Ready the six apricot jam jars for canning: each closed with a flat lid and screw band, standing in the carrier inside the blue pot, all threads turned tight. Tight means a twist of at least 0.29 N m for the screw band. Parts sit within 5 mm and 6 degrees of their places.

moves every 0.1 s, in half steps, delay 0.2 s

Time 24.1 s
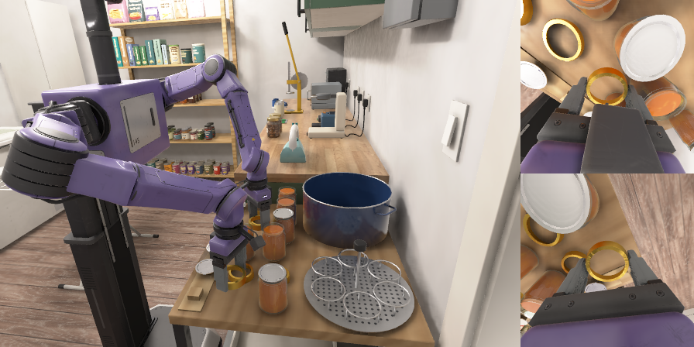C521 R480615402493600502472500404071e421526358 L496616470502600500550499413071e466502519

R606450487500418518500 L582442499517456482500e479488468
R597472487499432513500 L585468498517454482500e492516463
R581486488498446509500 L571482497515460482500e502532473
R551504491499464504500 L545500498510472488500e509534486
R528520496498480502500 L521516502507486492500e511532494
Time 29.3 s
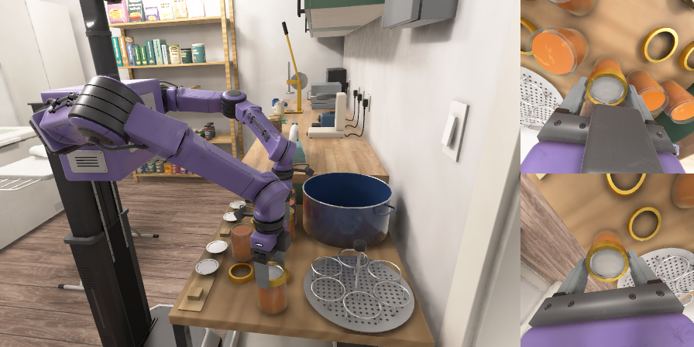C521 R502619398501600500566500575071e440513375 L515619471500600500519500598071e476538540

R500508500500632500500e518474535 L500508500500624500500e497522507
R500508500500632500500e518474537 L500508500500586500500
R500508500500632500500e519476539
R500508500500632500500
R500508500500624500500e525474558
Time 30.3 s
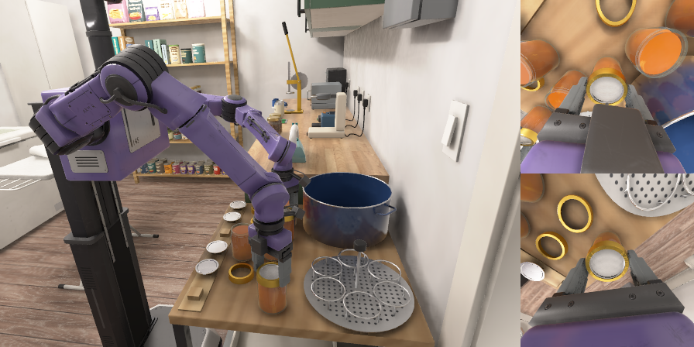C521 R502619398501600500572500430071e447502391 L515619471501600500583500556071e476542541

Re505498511
R502504500 L502502500500500500500
R500492500500498500500e501488514 L500492500
R491464506500488498500e489468506 L495472503500498498500
R479442515500472498500 L485454507500490500500
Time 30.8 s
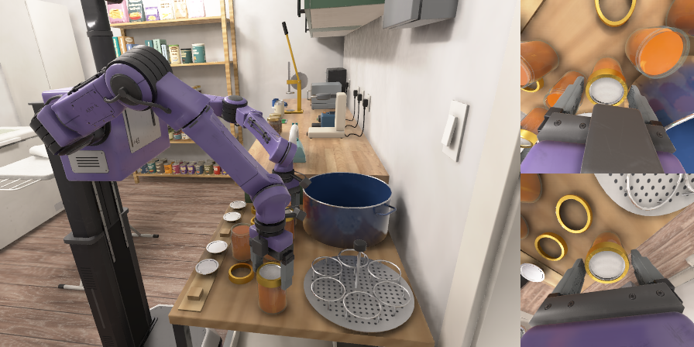C521 R502620398499600500571500430082e447502392 L515619471500600500583500555082e475542541

R454446535500440500500 L461450527500468500500
R429468550500408502500e462456484 L431462548500444500500
R413488562500388502500e465468481 L408480565500426500500
R410500567500380500500e471476480 L397496574500418502500
R410510567500380500500e482486485 L395512574500416502500e483474583
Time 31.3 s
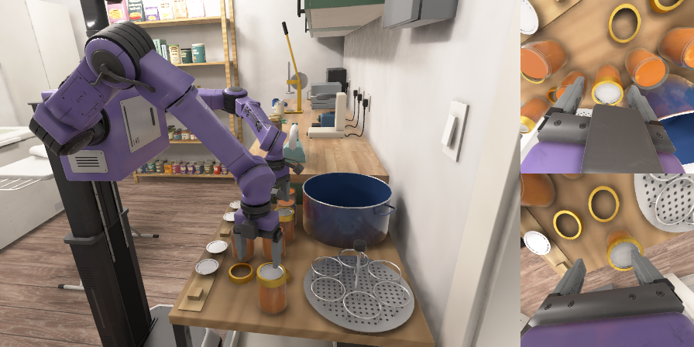C521 R491611406500600499597500475082e440491391 L505611478501600500563499577082e476533554

R412518564500380502500e492494492 L397524572500414502500e480484576
R413526562500382502500e500502498 L400532569500418502500e480492566
R415530560500384502500e507508505 L407534563500422502500e480494558
R420532556502390502500e515510511 L416534557500430502500e480500547
R427530551500400502500e520512518 L427530549500440502500e482504541
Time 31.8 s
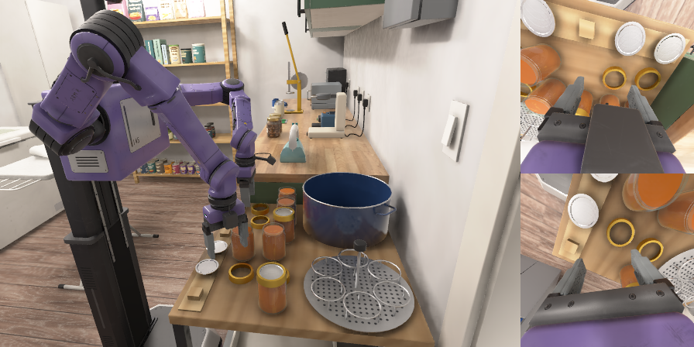C521 R471615421501600499576500565082e438489390 L482615494501600500503500600082e472529571

R438528544500416500500e523514522 L441530540500452502500
R451530537500432500500e524518524 L455532530500462502500
R466534524502456502500 L474534520500476502500
R482536512502476502500 L488530509
R493524504 L497520503
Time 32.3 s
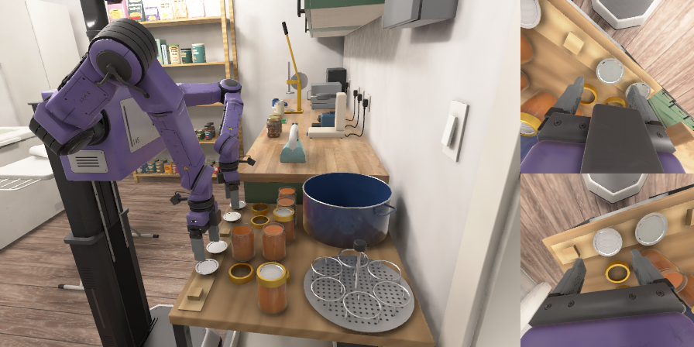C521 R457622431500600500521500598082e443493394 L469623502501600500466500594082e468531578

R498512502500498500500
L500502500
hold
hold
hold
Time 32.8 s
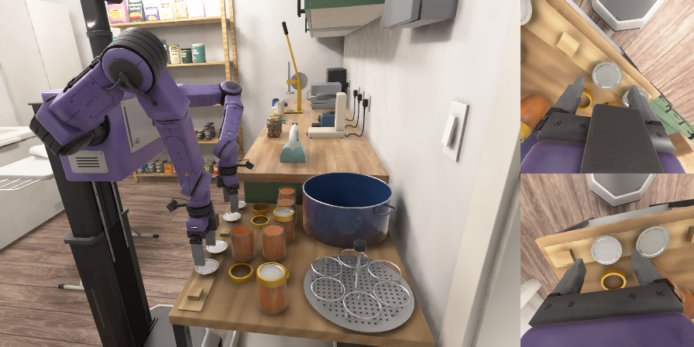C521 R456625431500600500517500598082e445495396 L469625503500600500465500594082e468532578

R500528498 L500528500
R500552498 L498554500
R498562498 L498564500
R502550498 L500550500
R500530498 L500530500e499524494
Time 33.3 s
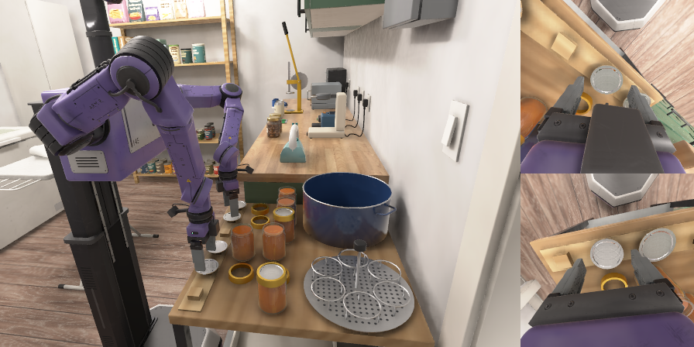C521 R456632431500600500517500598082e449501398 L468633503500600500465500594082e469536576

hold
hold
hold
hold
R502500500500498500476 L500500500500500500476
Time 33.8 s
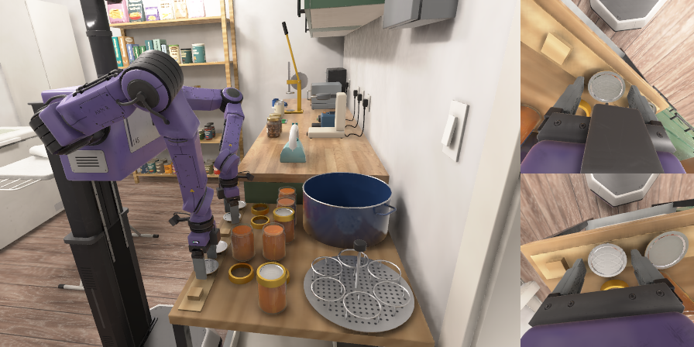C521 R456636431500600500518500598082e451504398 L468636503500600500465500594082e469539575

R500500500
hold
hold
R500496500 L502494500500498500500
R502480502e490484494 L512470497500488500500
R502458502500496500500 L525444494500474500500
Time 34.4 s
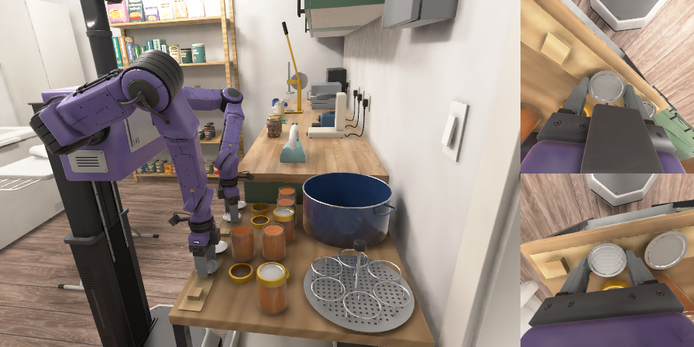C521 R456636431500600500517500599066e451504398 L468636503500600500465500594066e469539575

R508432507500488500500 L551426491500444500500
R513416512500480500500 L577422487502416500500e507450494
R525408519500472500500 L597422483502398500500
R537412527500466500500e461460470 L602426482500392500500e510456479
R551426538500464502500e476484475 L604430479500390500500e510458473
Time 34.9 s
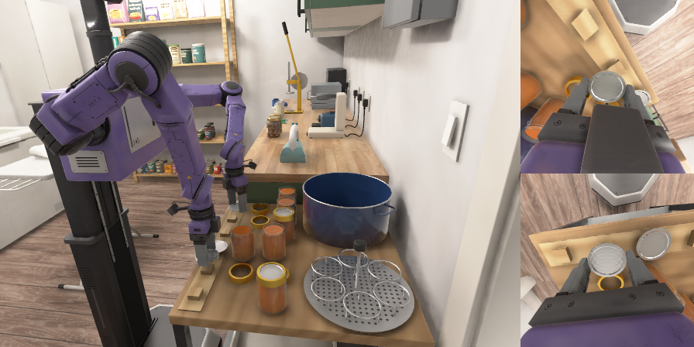C521 R459621433501600500506500600066e444492396 L481621501500600500425500566066e470529575

R561442546500464502500e495504487 L604434481500390500500e510462469
R566460551500468502500e511516504 L606436481500392500500e511462459
R564474549500470500500e521520512 L605442483500396500500e510466453
R559482546500476500500e522522518 L597452483500404498500e512474452
R552488540500478500500e522520518 L585468486500416498500e511484455
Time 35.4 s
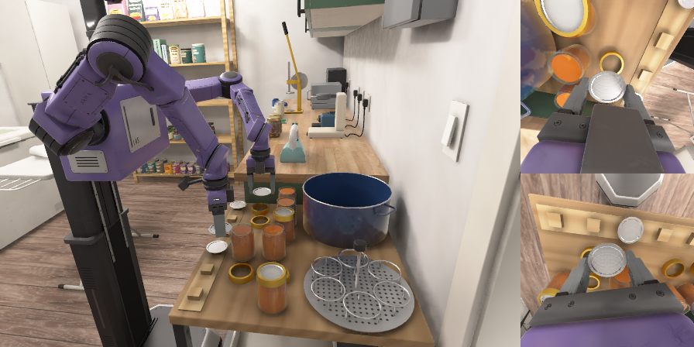C521 R472608443500600500479500598066e443492394 L506606496499600500401499486066e473520567

R542498532502482498500e520522516 L561500489500438498500e510502461
R532506524502486498500 L540530493500460498500
R520516516 L520548498
R510518506500496500500 L508544500500494498500
R502514502 L502526500
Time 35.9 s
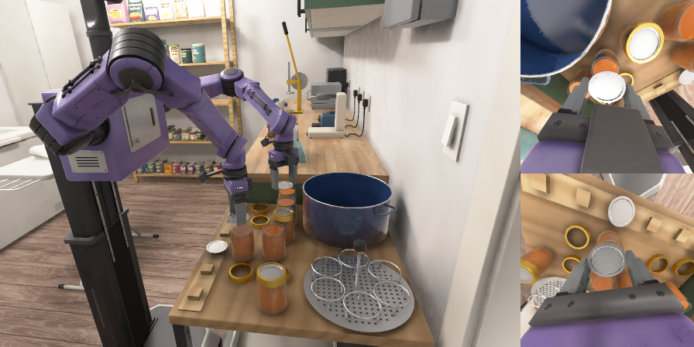C521 R481608450500600500466500594066e447497398 L519607494500600500418500443066e475520558

hold
hold
L498500500
hold
hold
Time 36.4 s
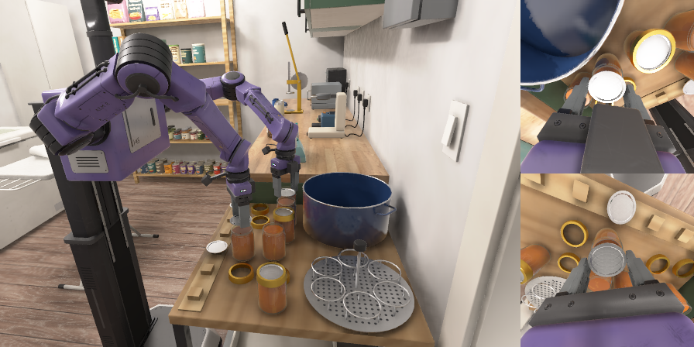C521 R482610450500600500465500594066e448498399 L519610494500600500418500443066e475522557

R500518500 L498518500500500502500
R500536500 L496536501
R500542500 L498542500
R502530500 L500530500
R500516500 L500516500
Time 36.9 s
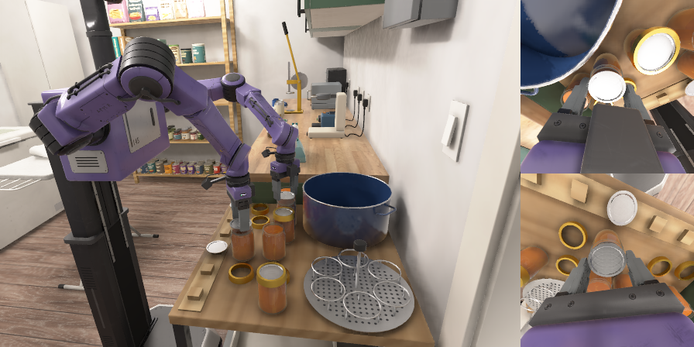C521 R482616450500600500465500594066e450501400 L519616494499600500418500443066e476524556

hold
hold
hold
hold
R500502500500498500520 L500500500500498500521e499504504
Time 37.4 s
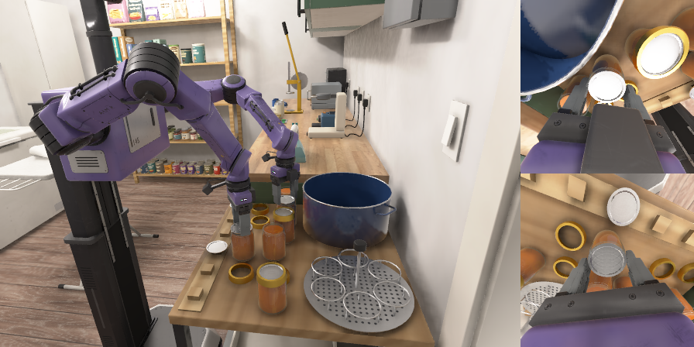C521 R482617450500600500465500594066e451501401 L519617494500600500418500443066e476525556

L500500500500494500500e499504504
R500500500500496500500 L500500500500494500500
R502496498500492500500 L500494500500494500500
R510478488500480500500e491498475 L500464500500500500500
R523462473500462500500e482498457 L496430499
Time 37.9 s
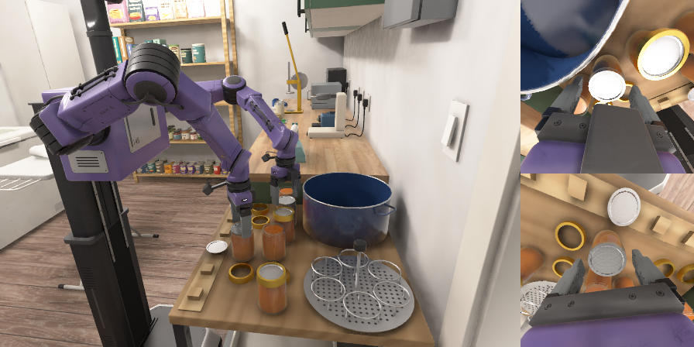C521 R482617450500600500463500593086e451502400 L519617494500600500420500440087e476526556

R541464454500432500500e480518439 L480416500500476500500
R554480437500404500500e483540432 L458428503500440500500
R562492427500386500500e485554434 L440470505500408500500
R565496424500380498500e485554442 L430508507500390502500
R565500424500380498500e485552452 L424536508500382502500
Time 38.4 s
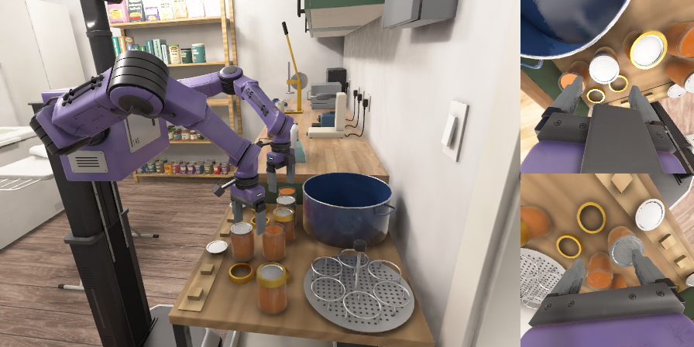C521 R491611439500600501418499558086e447507387 L513602494501600500442500419087e473514561

R564504427500382498500e490554463 L424544508500382502500
R555526435500396500500 L430560507500394502500
R544552447500416498500 L444576506500412500500e505502478
R526574470500450498500 L464588504500446500500
R514580489500478498500 L484586503498476500500
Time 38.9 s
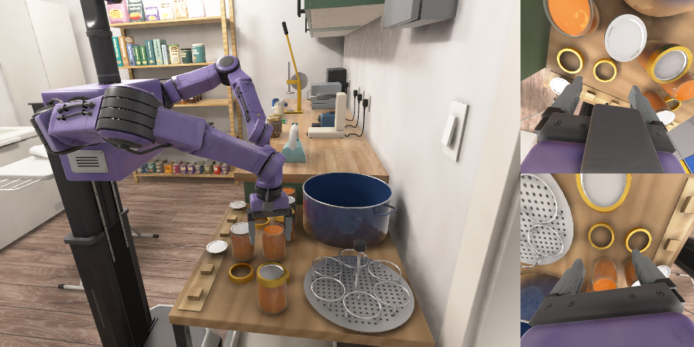C521 R504615423499600500403499475086e445520380 L497614496500600500524500403087e472508558

R504570501 L497570503
R498554502 L500552502
R498530502500500498500 L500528500500500500500
hold
L500500498
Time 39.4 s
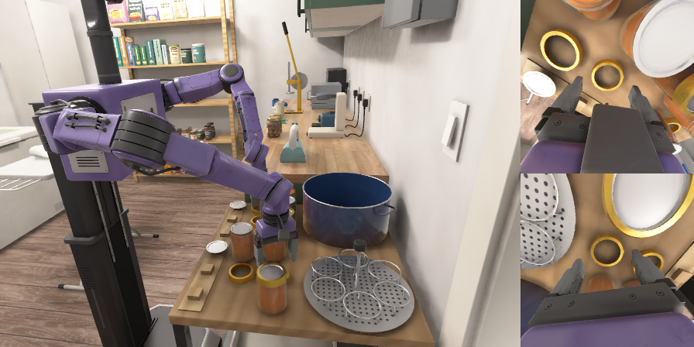C521 R506629422499600500406500466086e448528383 L495629496500600499535500406087e475516553

hold
hold
hold
R500526500e503522503 L500528500e500502500
R502550500 L500552500e508540488
R500562502 L500564500e509552484
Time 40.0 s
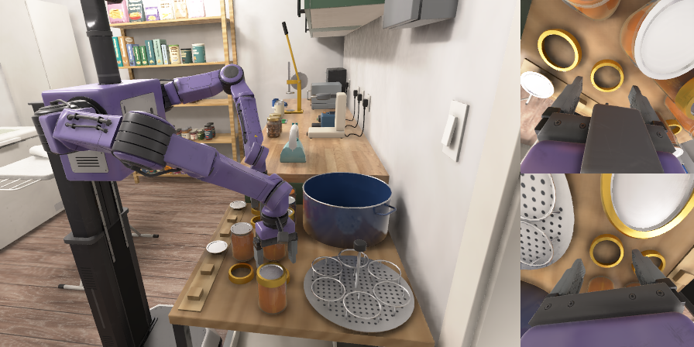C521 R506630422500600500406500466086e448529383 L495630496500600499535499406087e475516553

R502550502 L502552500
R500530502 L502530502
hold
hold
hold
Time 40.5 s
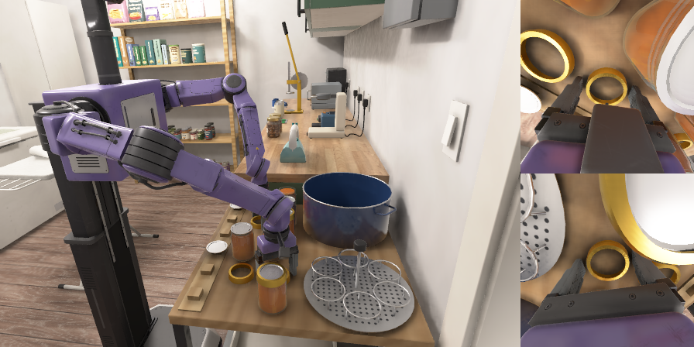C521 R507640422500600500406500466086e449536386 L495641496500600500535500406087e476524550

L500500500
R500500500500498500478 L500500500500500500478
hold
R500498500500496500500 L500500500500496500500
R500498500500494500500 L500500500500494500500
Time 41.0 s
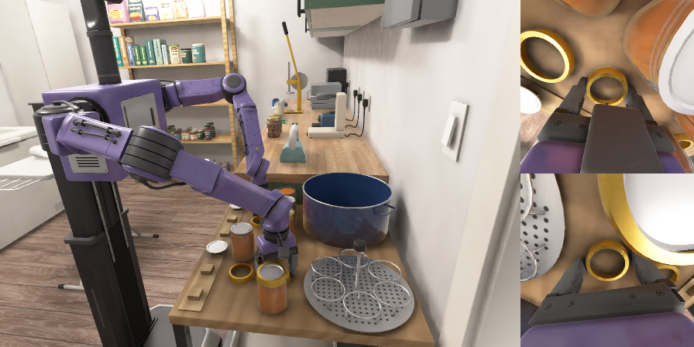C521 R506640422500600500406500465071e449536385 L495641496500600500535500406071e476524550

R500494500 L500496500
R500474500500500500500 L500468500500500500500
R500444500500506500504 L500434500500506500500e494456518
R500410500500506500500 L500396500e486434532
R497386503500502500500 L500376500502500500500e479422537
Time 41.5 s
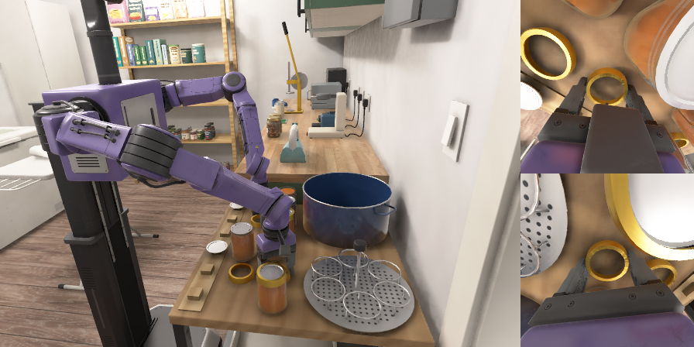C521 R507636422500600500407500464071e449533384 L495635496500600499536499407071e476520552

R490378512502490502500 L516372497503474497500e476418522
R479382525505472503500 L536384494505446493500e476422495
R460414550510446508500 L555412490508418490500e482436465
R442444572513424512500 L565440490512402489500e488452443
R432470582513412513500 L568458491514398491500e492470428
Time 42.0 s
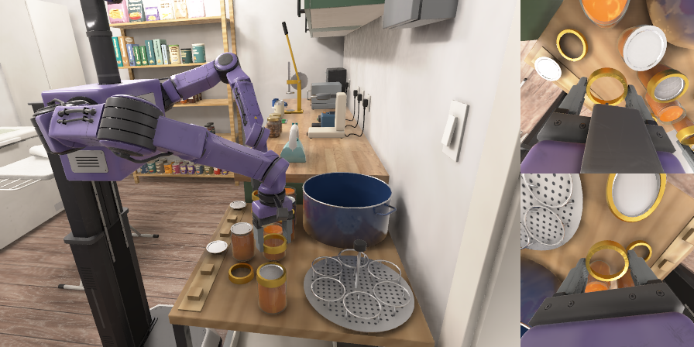C521 R501609428498600504416500446071e444519378 L502608495504600504566500425071e471502554

R432478582511412514500 L568464491514400491500e494482424
R436482573509420514500 L560470493515408493500
R443484566507430513500 L550480493513416495500e493498420
R452492551506442511500 L540504495510432498500e492508418
R460502543504452509500 L531522493508450498500e494518424
